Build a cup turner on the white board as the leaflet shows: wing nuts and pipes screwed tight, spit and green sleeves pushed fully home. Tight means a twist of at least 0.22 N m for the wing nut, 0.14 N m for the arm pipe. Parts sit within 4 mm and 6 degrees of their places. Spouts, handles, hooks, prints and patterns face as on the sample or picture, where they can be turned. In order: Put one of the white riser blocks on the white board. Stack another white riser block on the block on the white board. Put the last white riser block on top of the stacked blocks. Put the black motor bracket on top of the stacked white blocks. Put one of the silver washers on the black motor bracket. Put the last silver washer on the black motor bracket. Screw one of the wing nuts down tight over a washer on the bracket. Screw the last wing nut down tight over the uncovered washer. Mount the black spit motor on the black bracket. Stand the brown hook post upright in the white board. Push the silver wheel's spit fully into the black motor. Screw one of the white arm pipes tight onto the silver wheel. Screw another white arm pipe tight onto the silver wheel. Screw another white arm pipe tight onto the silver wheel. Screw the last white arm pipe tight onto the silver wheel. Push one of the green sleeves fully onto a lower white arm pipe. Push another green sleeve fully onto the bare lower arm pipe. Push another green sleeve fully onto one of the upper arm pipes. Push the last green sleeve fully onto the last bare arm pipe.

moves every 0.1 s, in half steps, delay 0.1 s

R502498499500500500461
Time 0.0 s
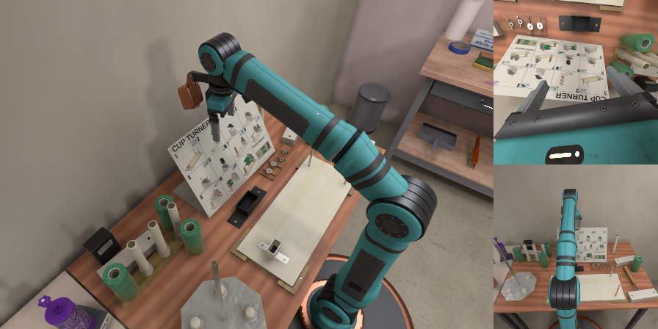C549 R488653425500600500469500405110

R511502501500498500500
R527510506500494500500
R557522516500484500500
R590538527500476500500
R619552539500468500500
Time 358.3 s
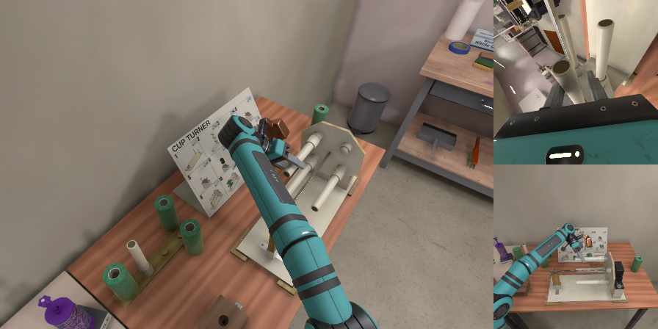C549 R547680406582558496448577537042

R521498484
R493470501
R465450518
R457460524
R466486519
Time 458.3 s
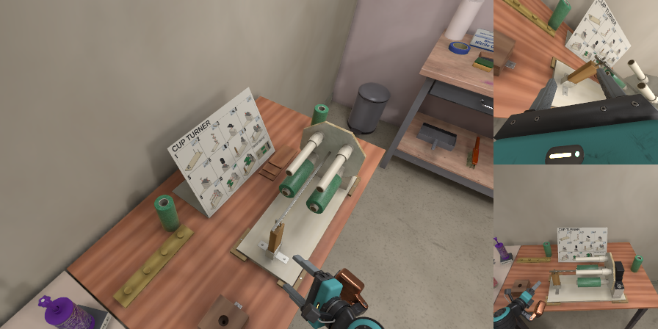C549 R534689329446535576525420555077

R346490513468494512500
R341492523465496512500
R340496537462496512500
R347502563462496512500
R357506589462498512500
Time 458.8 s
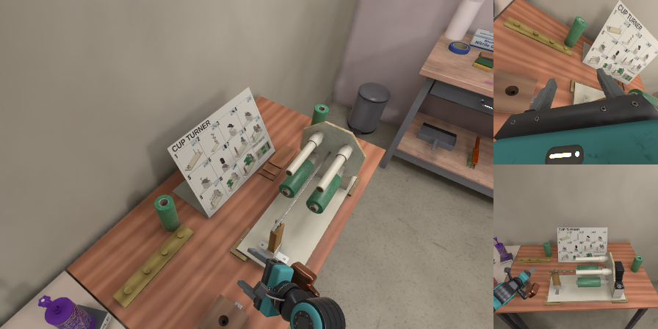C549 R505687331441546566528435571077

R366512608461498510500
R372514618461498510500
R378514621461498510500
R380512621461500507500
R383510622461502507500
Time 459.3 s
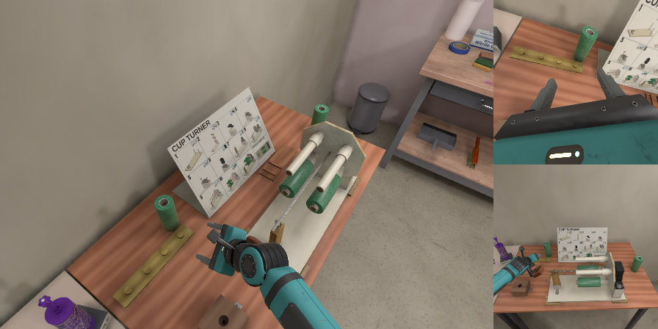C549 R475689352436559550532461586077

R382510620461502505500
R385512617463502506500
R388510612464502505500
R402508600469502504500
R418506583473502503500
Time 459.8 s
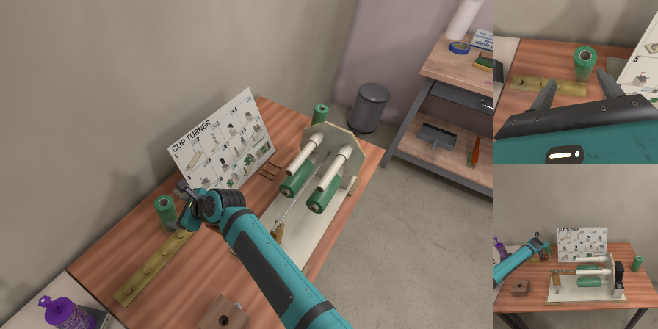C549 R451692376435568534534486593077

R441504557481502503500
R462500536489502502500
R480498517
R492496507498500501500
hold
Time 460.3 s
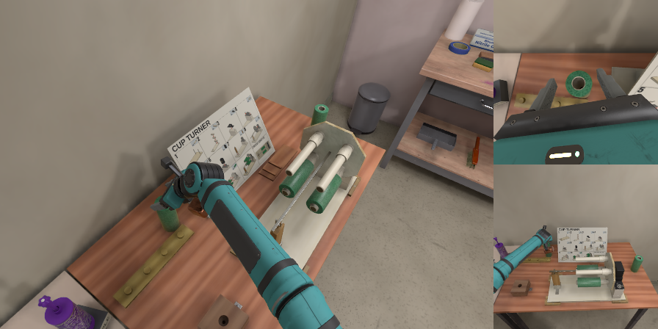C549 R439693388434571525535499594077

hold
hold
R500502497
R500510497
R502524496
R502536496
